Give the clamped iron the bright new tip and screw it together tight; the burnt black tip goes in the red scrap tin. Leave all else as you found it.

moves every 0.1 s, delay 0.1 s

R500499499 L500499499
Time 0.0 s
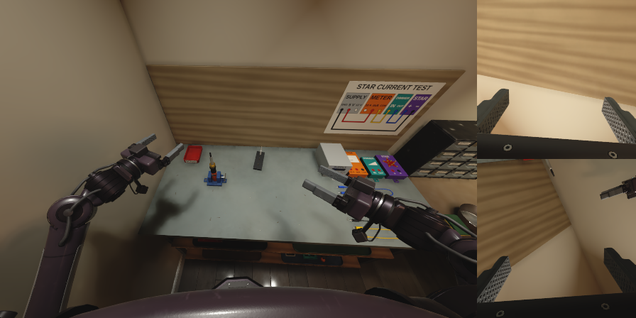C548 R551589315428511568433464435110e589608198 L440594355542511590409500542110e408617223

R500497499 L500497499
R500491499e500491500 L500491499e500491500
R500483498e500482500 L500482498e501482500
R500477498e501479501 L500476498e499478501
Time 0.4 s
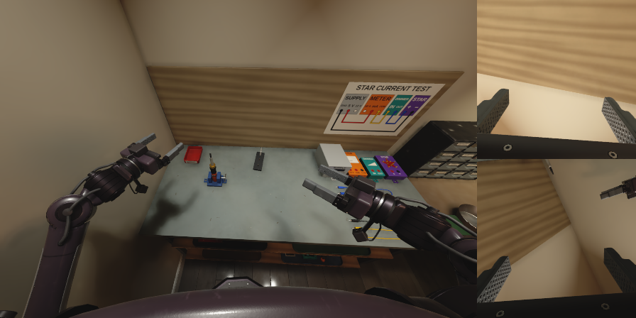C548 R551589315428511568433464435110e589608198 L440593355542511590409500542110e408617223

R500475498e502480502 L500475498e498479502
R500475499e502480502 L500476499e498479502
R500478499e501480501 L500478499e500480501
R500480499e500480500 L500480499e501480501
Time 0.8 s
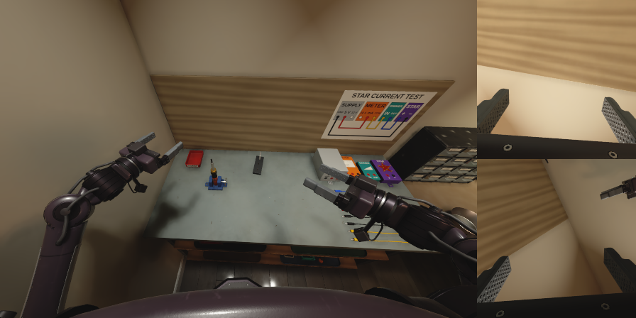C548 R551587315428511568433464435110e589608199 L440592355542511590409500542110e407617224

R500484499e499480499 L500483499e502481499
R500490499e498484498 L500490499e502485498
hold
hold
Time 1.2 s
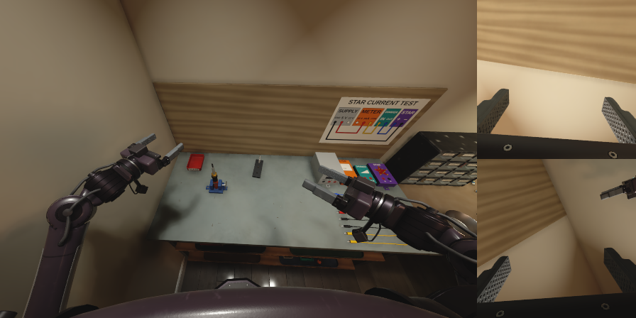C548 R551589315428511568433464435110e589608198 L440594355542511590409500542110e408617223

hold
hold
hold
hold
L500500498499499499500
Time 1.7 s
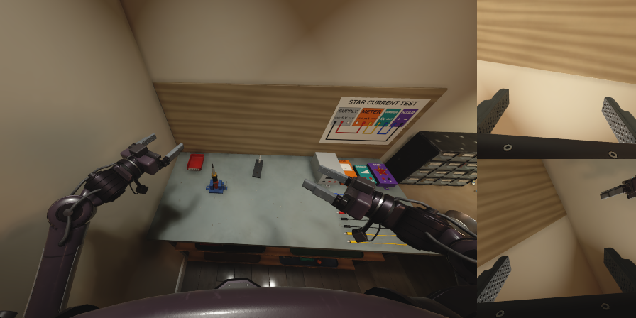C548 R551589315428511568433464435110e589608198 L440594355542511590409500542110e408617223

L499502498498498497500
L497505499496498494500e500499498
L496508499494497491500e499498497
L495510498493495489500e500499495
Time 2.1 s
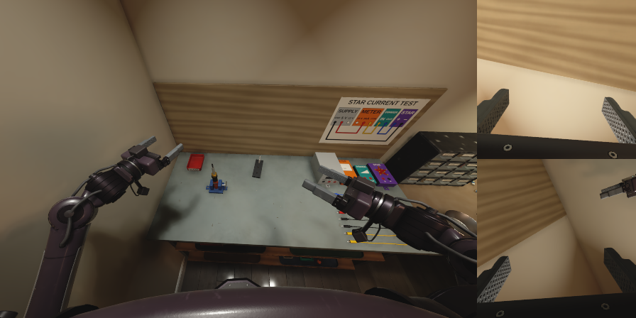C548 R551589315428511568433464435110e589608198 L439597355540513591408510539110e408617222

L494512498491493487500e501500494
L493515497490492485500e501500494
L492517496489491482500e502500492
L491520496487490480500e502499492
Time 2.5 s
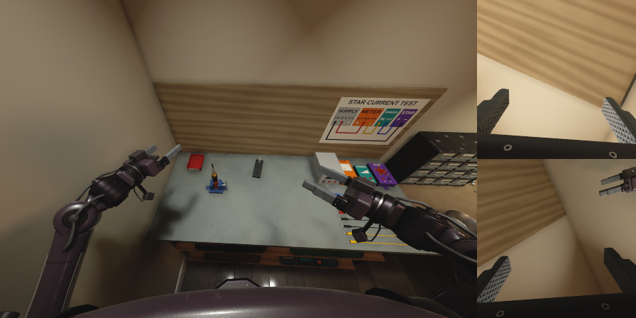C548 R551589315428511568433464435110e589608198 L436603354533519593410537524110e409617219

L490522495487488478500e502498491
L489524493486487476500e502498489
L489526491486485475500e502498489
L487527490485483473500e502498488
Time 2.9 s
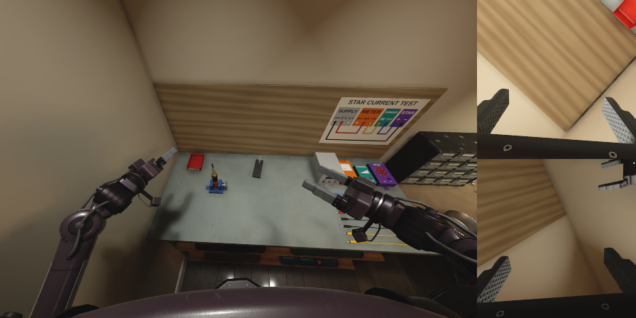C548 R551589315428511568433464435110e589608198 L432614351522529593428569496110e410616214

L487529487485481472500e503498488
L487531485486479471500e503497486
L487532483486478470500e503496486
L486532481486476470500e503496486
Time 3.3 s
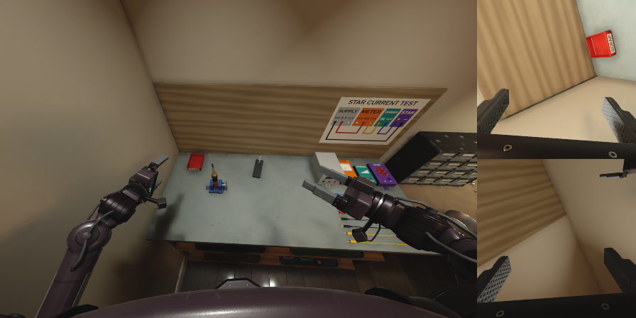C548 R551589315428511568433464435110e589608198 L426628346510543590471588461110e411615208

L486533478487474470500e502495486
L486533476488472470500e502495485
L487533473489470470500e503495486
L488532471490469471500e503494485
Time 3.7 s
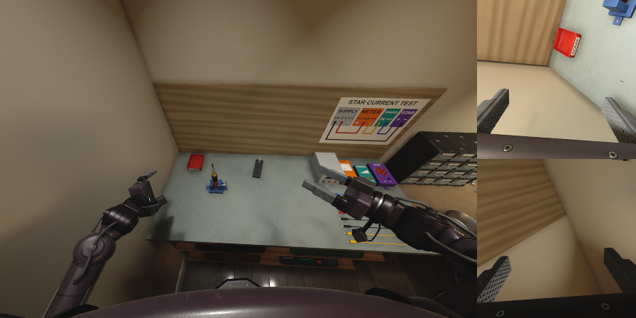C548 R551589315428511568433464435110e589608198 L420643335496558581532578446110e412612201

L488531469491468472500e503493486
L488531467491467473500e503493487
L489530466492466475500e503493487
L490527465493465477500e503493487
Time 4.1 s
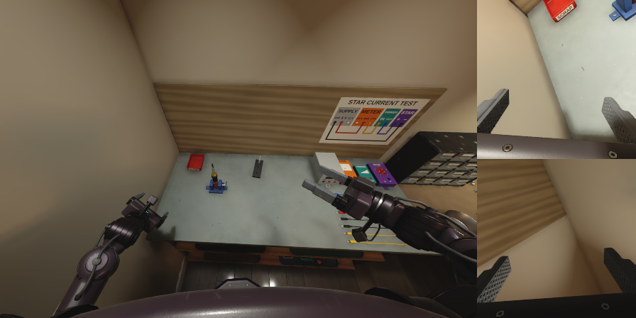C548 R551589315428511568433464435110e589608199 L414657321485572568582547467110e414609195

L491525463494466479500e502492487
L493524463495466481500e502492488
L493522463495466484500e502493489
L494519464496467486500e502493490
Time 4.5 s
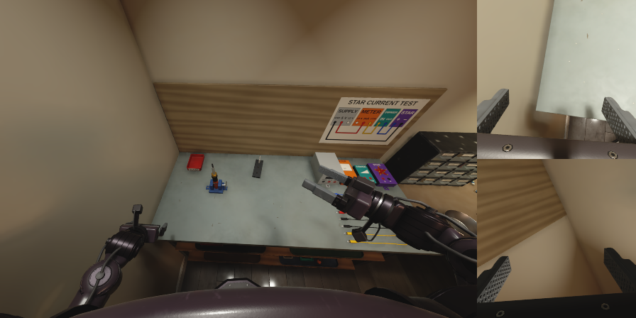C548 R551589315428511568433464435110e589608199 L411668305476583551597519513110e415606189

L495517465497469487500e502493490
L496515466497471489500e502493491
L497513468497472491500e502493492
L498511470498474492500e502493493
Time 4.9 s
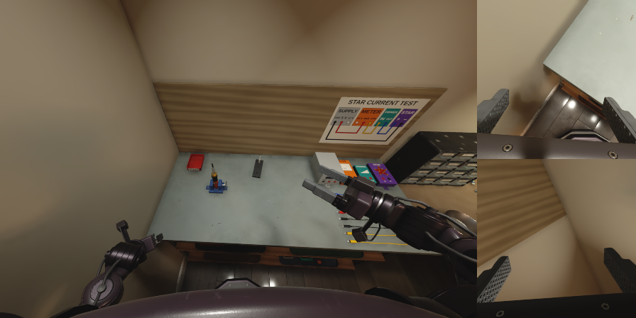C548 R551589315428511568433464435110e589608199 L409675291472589535583505555110e416602185

L498510472498477494500e501494493
L498508476498479495500e501495494
L499506479498482496500e501496495
L499505482499485497500e501496496
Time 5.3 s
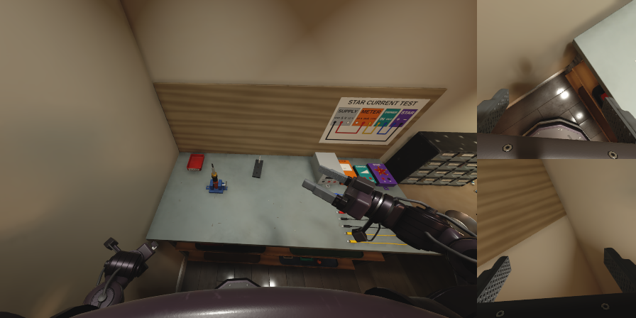C548 R551589315428511568433464435110e589608199 L408679280470593523561501579110e416600182

L500504485499488498500
L499502489499491499500
L500501493500495499500
L500501497500498500500e497498500
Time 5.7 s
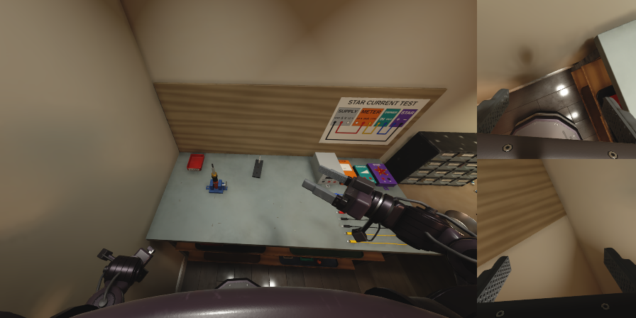C548 R551589315428511568433464435110e589608199 L408680275469593518549500587110e418599180

L500500499500499500500e494499501
Le498500500
hold
hold
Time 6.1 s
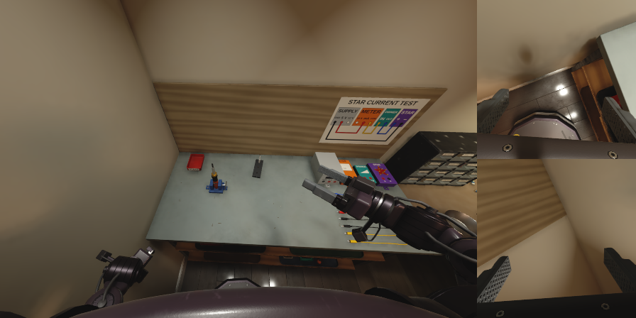C548 R551589315428511568433464435110e589608199 L408680275469593517548500588110e417599181

B500500503
B501498513
R500500499 B502496529
B503494545
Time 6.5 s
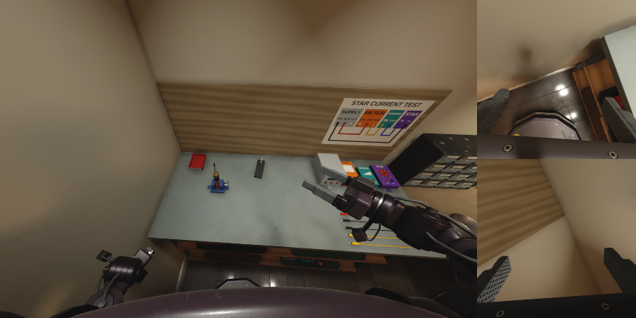C548 R551589315428511568433464435110e589608199 L408680275469593517548500588110e417599181

B503492556
B504491563
B505491568
B505491568
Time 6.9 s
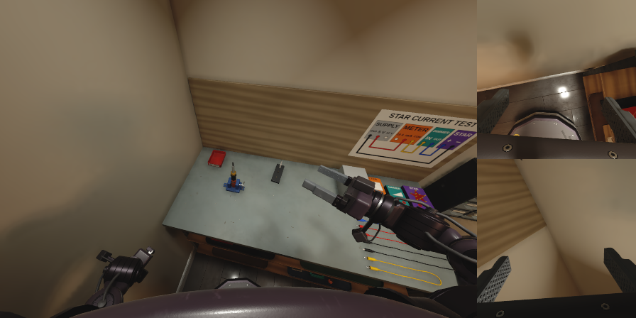C548 R551589315428511568433464435110e589608199 L408680275469593517548500588110e416599181

B504491564
B503492556
B503494544
B502496530
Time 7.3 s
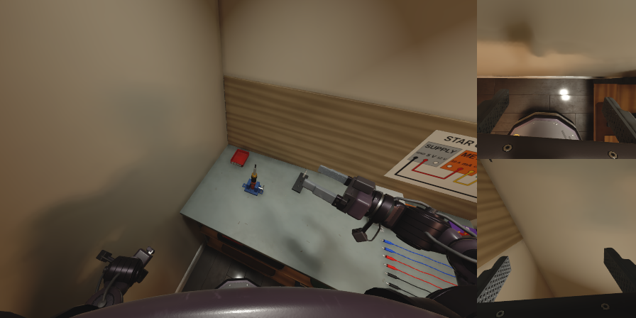C548 R551589315428511568433464435110e589608199 L408680275469593517548500588110e417599180

B501498515
hold
hold
hold
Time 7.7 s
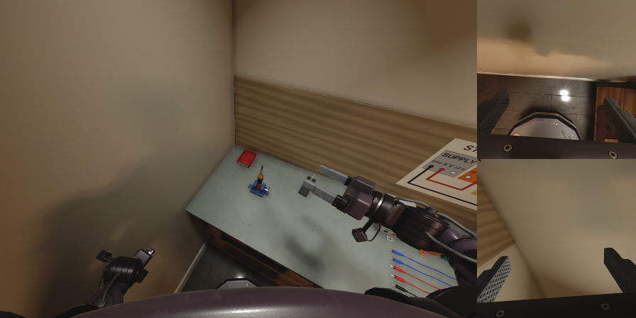C548 R551589315428511568433464435110e589608199 L408680275469593517548500588110e417599181

hold
hold
hold
R501501501499501501500
R502502503497502502500
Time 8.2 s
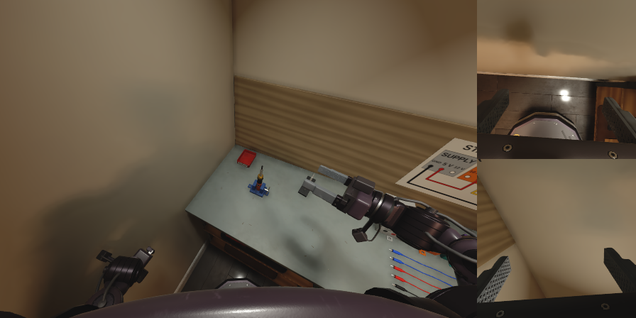C548 R551589315428511568433463435110e589608199 L408680275469593517548500588110e417599181

R504505506494504504500
R506508509491505507500e496506506
R508511512488507510500e494508508
R510514515485509511500e494509509
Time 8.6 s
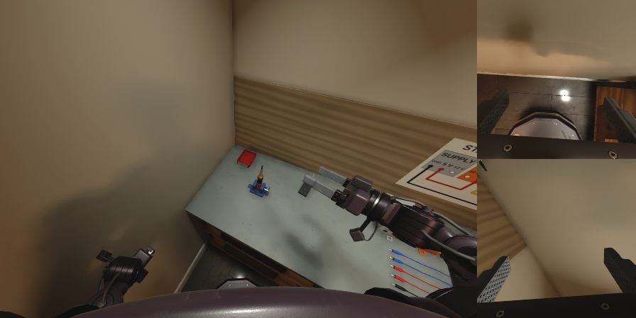C548 R554593319432513572433448447110e587610201 L408680275469593517548500588110e417599181

R510517516482511513500e493509510
R510520518480512516500e492510512
R510523520478513518500e491511514
R510526520477514520500e490512516
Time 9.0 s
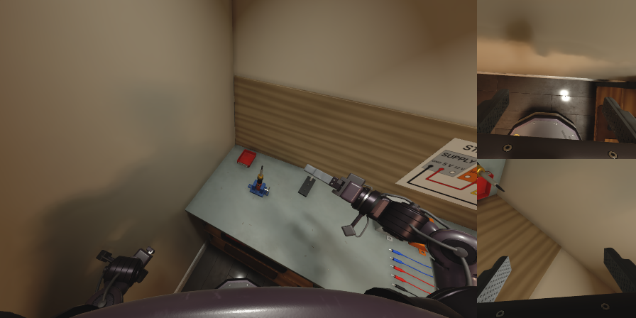C548 R558602328441521578442421478110e584615207 L408680275469593517548500588110e417599181

R508528520475515521500e489512517
R505531520473516523500e489512519
R502533520472518524500e488512520
R498534519472519524500e487512522
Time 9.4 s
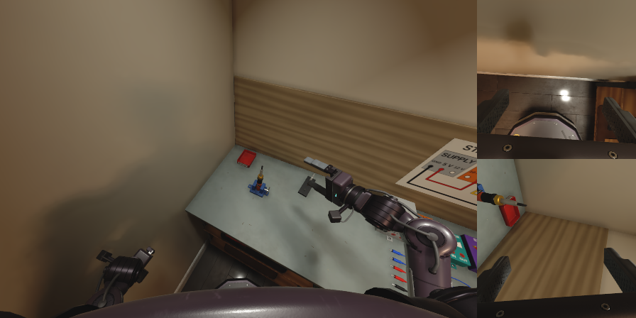C548 R561616337452534580474406524110e579620215 L408680275469593517548500588110e417599181

R495534518472519524500e486511524
R491533516472519523500e486509525
R488532515472520522500e486508526
R485531513472521521500e486507526
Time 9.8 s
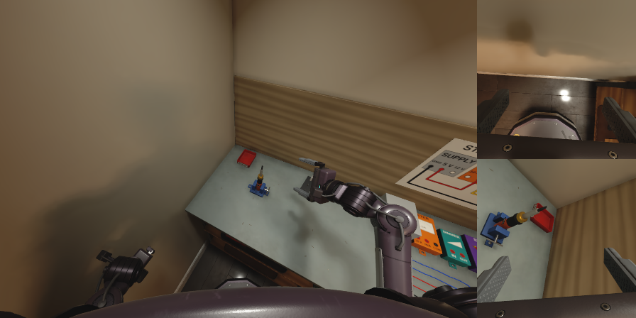C548 R557631345459552575520425563110e572624226 L408680275469593517548500588110e417599180

R482529511473522520500
R481526510474522517500
R480522508476521514500
R480518507477521512500e487502527
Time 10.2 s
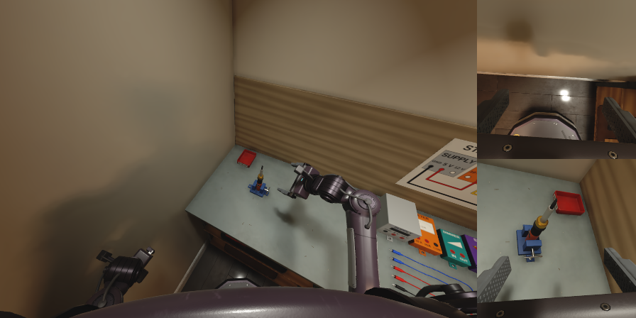C548 R549643350466570563558463572110e565626237 L408680275469593517548500588110e417599180

R480515506479522510500e489500526
R482512505481521507500e489499524
R483509504484520505500e488498523
R485505503486519504500e489498522
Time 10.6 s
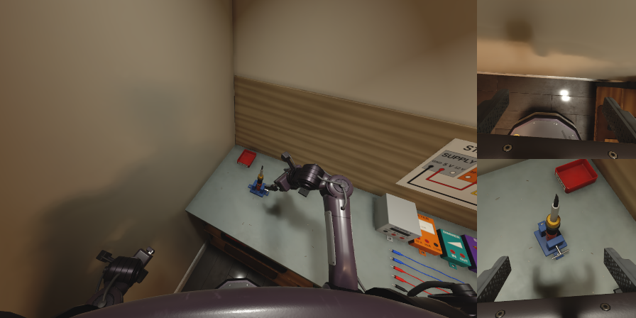C548 R540649353475583550582491556110e561626248 L408680275469593517548500588110e417599180

R487503502488518502500e489497521
R489501502490516501500e490496518
R490500502492514500500e491496516
R492499502494512500500e493497514
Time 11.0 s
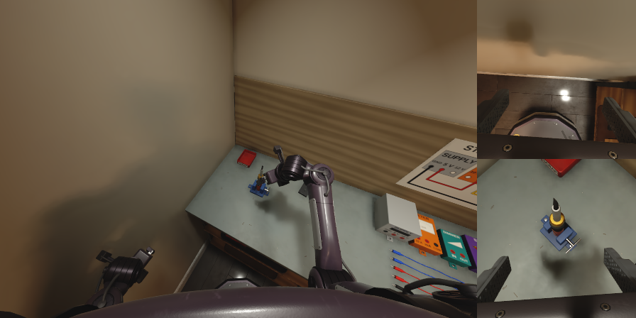C548 R535650354485590542594500534110e556624256 L408680274469594517548500588110e417598180

R494498501496511499500e494497511
R496497501497509499500e496497509
R498498500498506499500e497497507
R499498499499503500500
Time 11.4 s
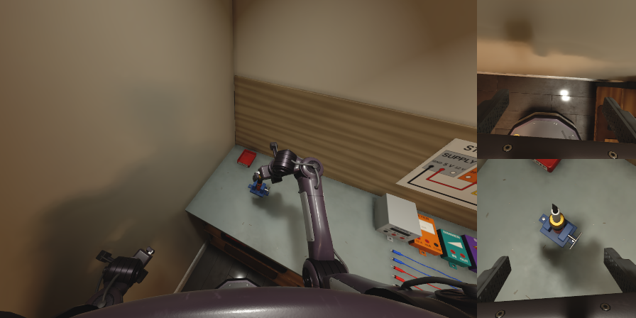C548 R533649355492592538598500521110e554623260 L408680274469594517548500588110e417598180

hold
R501499499500500500500
hold
hold
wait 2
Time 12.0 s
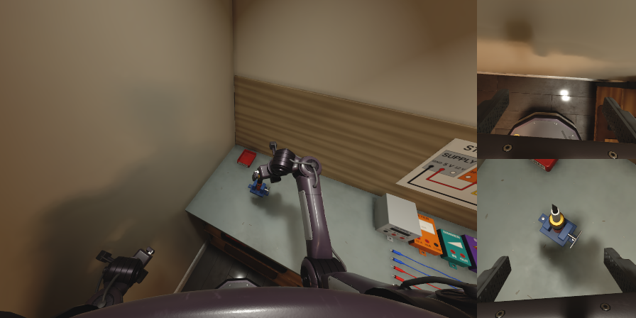C548 R532649355492592538598500520110e553623260 L408680274469594517548500588110e417598180

hold
R501499498
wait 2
R501499501499502501460
R499502513496512504460
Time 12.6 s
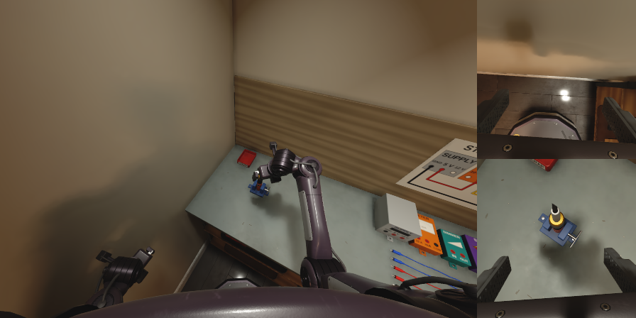C548 R533649355492592538598501519110e552623260 L408680274469593517548500588110e417598180

R496506525492523507460
R496508530490532509500
R496509529490538510460
R498510520491543510470
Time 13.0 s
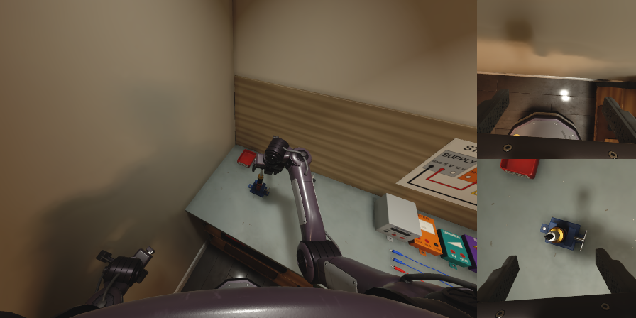C549 R531653367495596527595513473076e552618272 L408680274469594517548500588110e417598180

R499511511491546510500
R499511504492546509500
R500511501493546508500
R501512500494547507500
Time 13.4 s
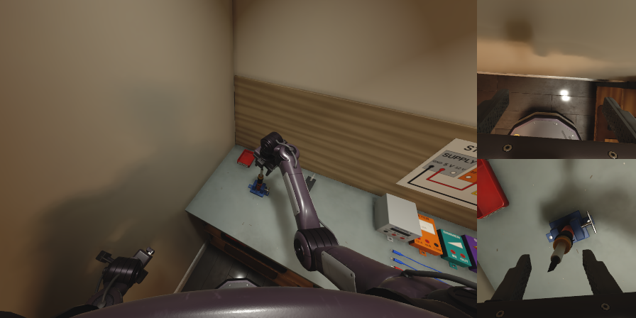C548 R530658371497599517552516416060e551616276 L408680274469593517548500588110e417598180

R501511500494547506500
R501511500494547505500
R501512499494547504500
R500512498494547503500
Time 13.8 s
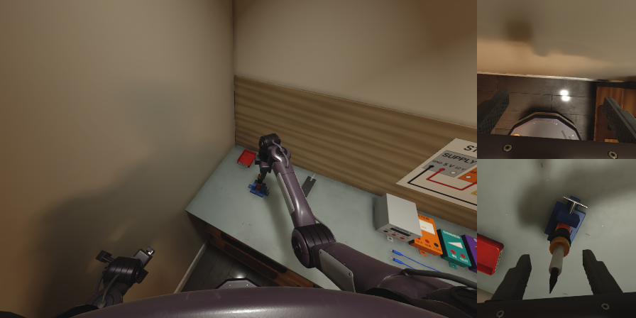C549 R530664371498600509481508402060e549614278 L408680274469594517548500588110e417598180

R500511499495547502500
R501511499495547500500
R501510499495544500500
R501506499497527500500
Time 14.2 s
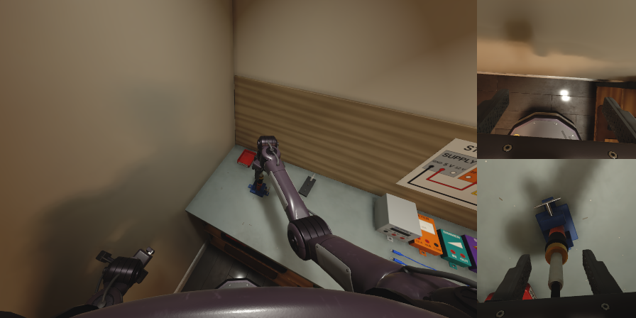C548 R530669371500600501422500438060e546610282 L408680274469594517548500588110e417598180

hold
hold
R501498499501500500500
R501499499
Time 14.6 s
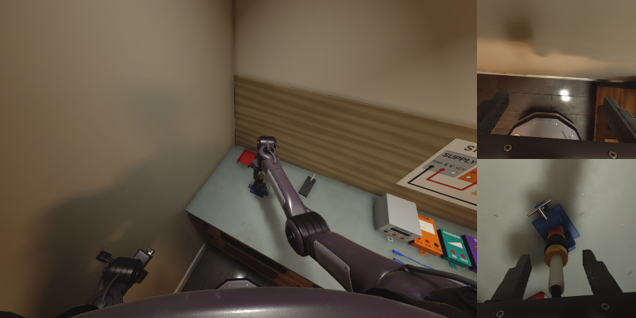C549 R530669371500600500417500445060e546610282 L408680274469594517548500588110e417598180

R501500499500500500460
R501501498500499500460
R501500497500498500460
R501500497500495500500
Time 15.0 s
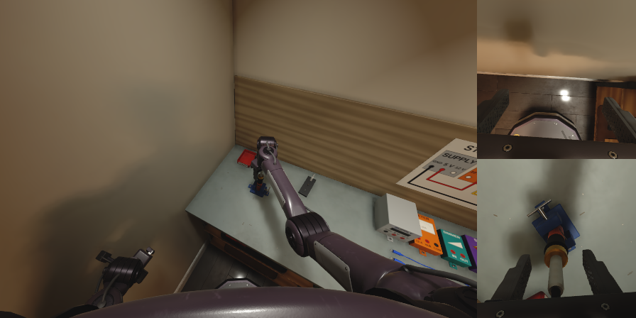C549 R530670371500600500417500444050e546610282 L408680274469594517548500588110e417598179

R501499498500488500460
R501499499500471500464
R500499498500454500500
R500499498500447500500
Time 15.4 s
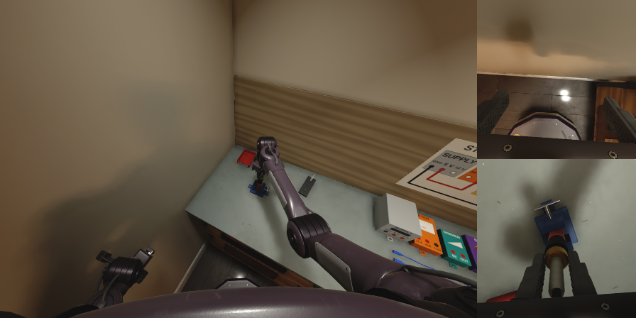C549 R530670371500600500448500415026e547611281 L408680274469593517548500588110e417598179

R500499498500446500500e508497505
R500499498500446500500
R500499497499446500500
R499499497499446500500
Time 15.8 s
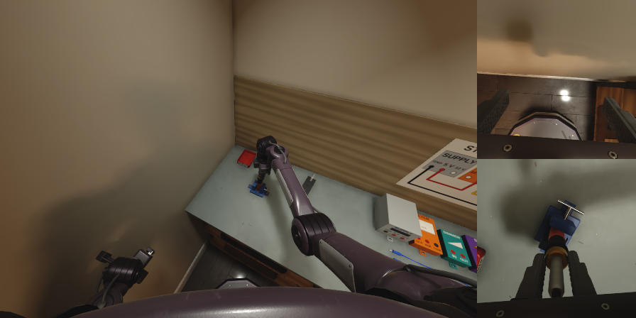C549 R530670371500600500527500404026e550610283 L408680274469593517548500588110e417598179

R499499497500446500500
R499499497500446500500
R500499496499446500500
R500499496499446500500
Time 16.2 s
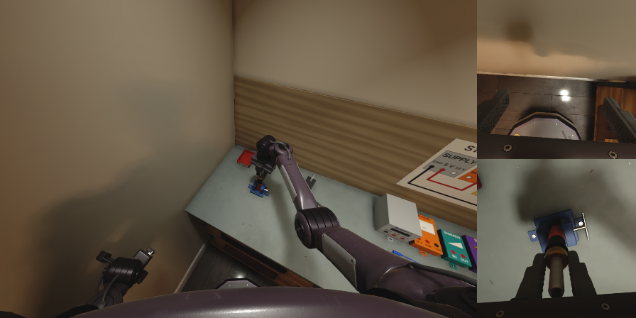C549 R530670371500600501589500455026e552607286 L408680274469594517548500588110e417598179

R500499496499446500500e508483518
R500499496499446500500
R500499496500446499500
R501499496500446499500
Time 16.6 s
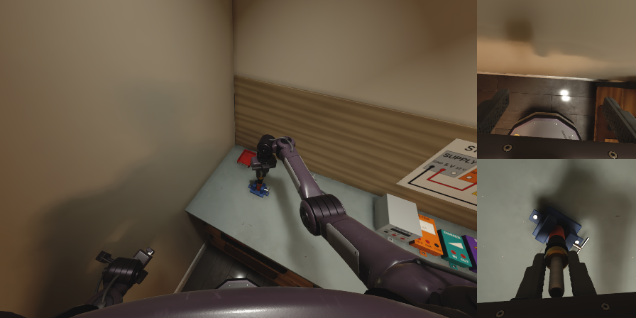C549 R530670371500600501593500536026e556601292 L408680274469593517548500588110e417598179

R501499496499446499500
R501499496499446499500
R501499496499446499500
R501499497500446499500
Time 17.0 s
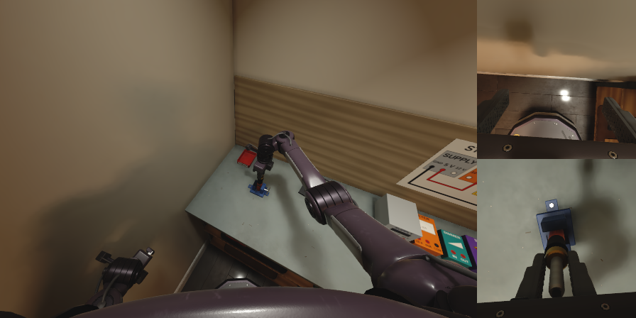C549 R530670371500600500536500593026e559595298 L408680274469594517548500588110e417598179

R502499497500447500500
R502499497500447500500
R502499497500446499500
R502499497500446499500
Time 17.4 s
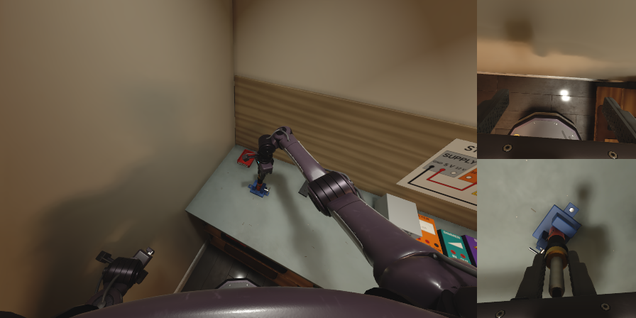C549 R530670370500600500456500590026e560590301 L408680274469594517548500588110e417598179

R502499498500446500500
R501499498500446500500
R501499498500446500500
R501499498500446500500
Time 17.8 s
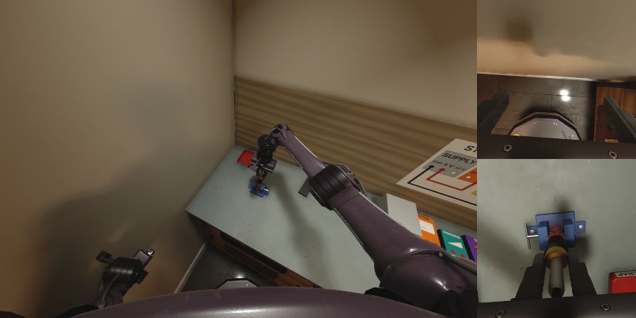C549 R530670370500600500404500528026e560586303 L408680274469593517548500588110e417598179

R501499498500447500500
R501499498500446500500
R501499498500446500500
R500499498500446500500
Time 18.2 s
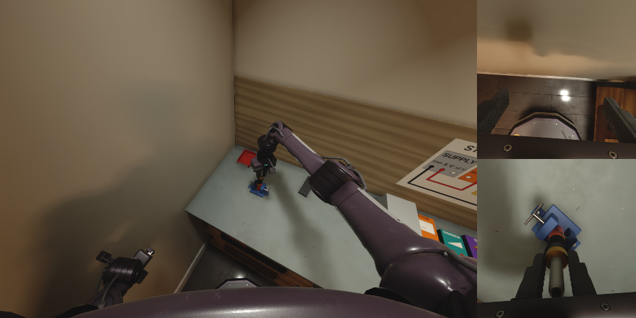C549 R530670370500600500414500448026e559583304 L408680274469593517548500588110e417598179

R500499498500450500500
R500499498500469500500
R500499498500489500500
hold
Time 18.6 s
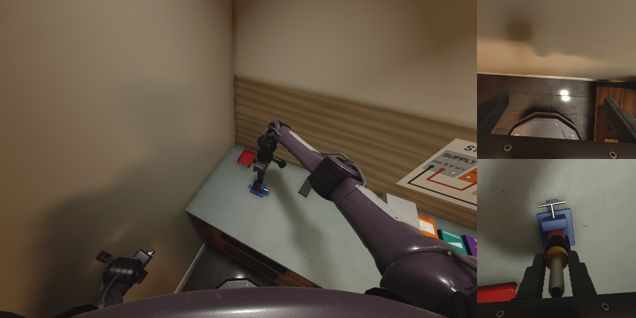C549 R530670370500600500448500414026e559582305 L408680274469593517548500588110e417598179

hold
R500499498500501500514
R500499498500502500500
R500499498500506500500
R500498498501513500500
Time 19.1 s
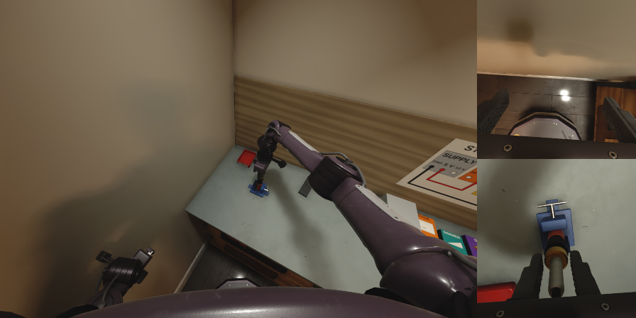C549 R530670370500600499445500416040e559582305 L408680274469593517548500588110e417598179

R500498499501529500500
R501499499500544500500
R501500499500551500500
R500500499500553500500e499508496
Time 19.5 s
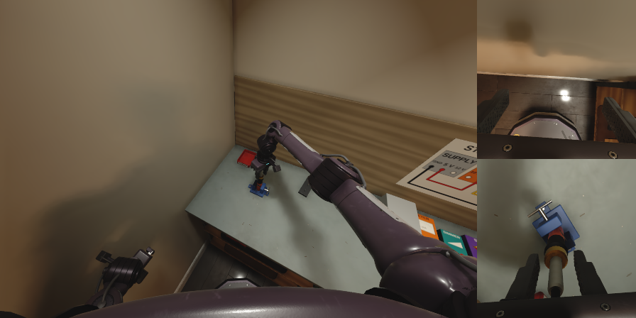C549 R530670371500600500408500461040e559583305 L408680274469594517548500588110e417598179

R500499498500553500500
R501499498500553500500
R501499499501552500500
R501499499501552500500
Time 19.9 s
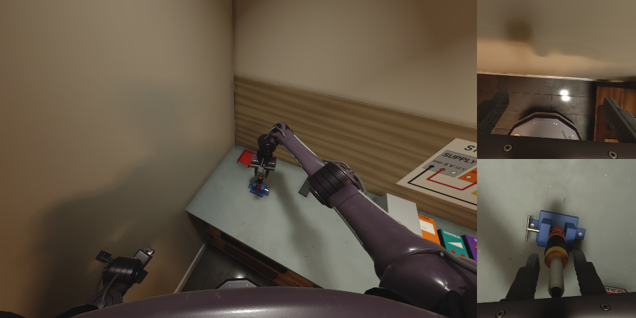C549 R530669371500600500408500539040e559587303 L408680274469594517548500588110e417598179

R501499498500553500500
R501499498500553500500
R501499498500553500500
R501499499500553500500
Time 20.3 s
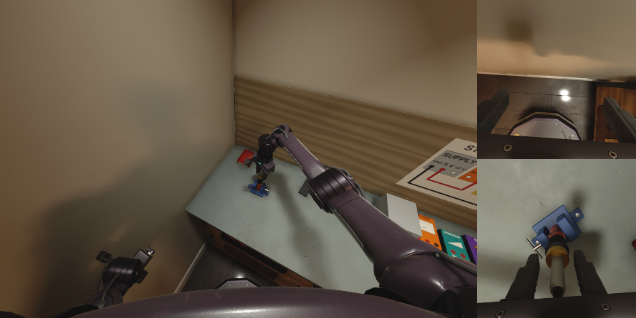C549 R530669370500600500465500594040e559590301 L408680274469594517548500588110e417598179

R500499499500552500500
R500500498500552500500
R500499498500553500500
R501499498500553500500
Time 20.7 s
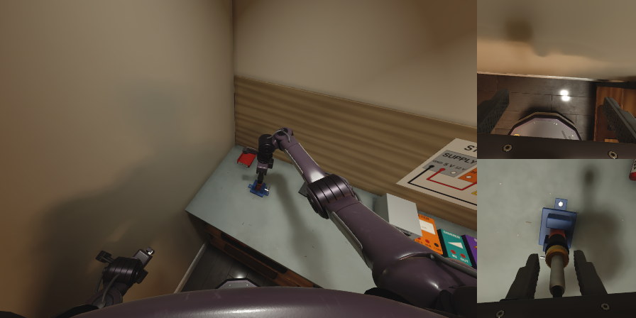C549 R530669370500600500544500590040e559594299 L408680274469594517548500588110e417598179

R501499499500552500500e495513490
R501499499500552500500
R500499498500552500500
R501499498500552499500
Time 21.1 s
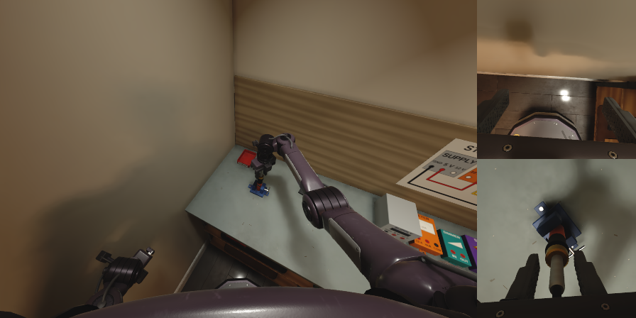C549 R530669371500600500595500530040e556600294 L408680274469593517548500588110e417598179

R501500498500552499500
R501499499501552500500
R500499499501552500500
R500499499500552500500
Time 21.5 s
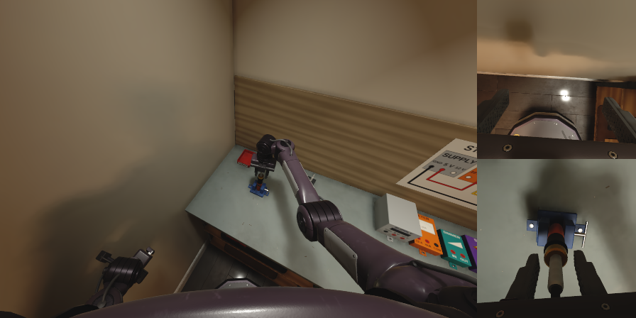C549 R530669371500600500588500452040e552607288 L408680274469593517548500588110e417598179

R501500499500552500500
R501500499501552500500
R501499499501552499500
R501499499500552500500
